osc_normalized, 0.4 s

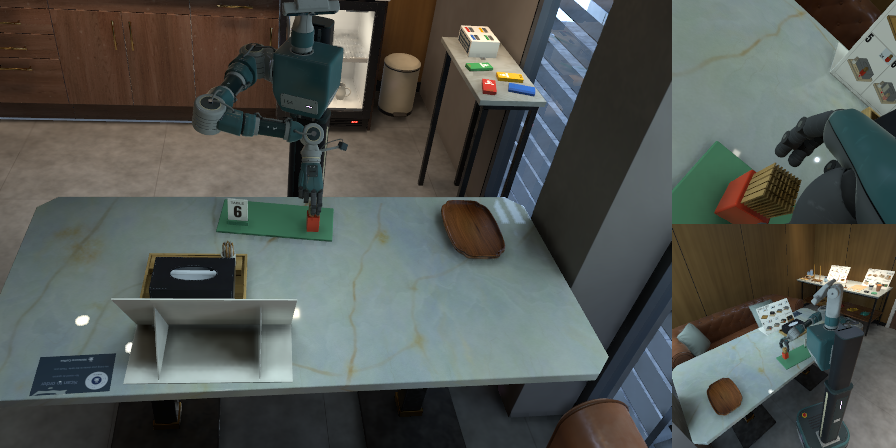R 386 182 871, 0 0 -100, 92 39 0, 60, tips 15 9 124, 24 84 125, 7 84 125, -10 40 66, -22 39 60. Base. Camera 1863 602 2065, -75 -17 -64, -30 95 9

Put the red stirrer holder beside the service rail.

[0.003, -0.002, -0.230, 0.000, 0.000, 0.000, -0.25, 0.000, 0.000, 0.000, 0.000, 0.000, 0.000, 0.000, 0.000, 0.000, 0.000, 0.000, 0.000, 0.000, 0.000, 0.000, 0.000, 0.000, 0.000]
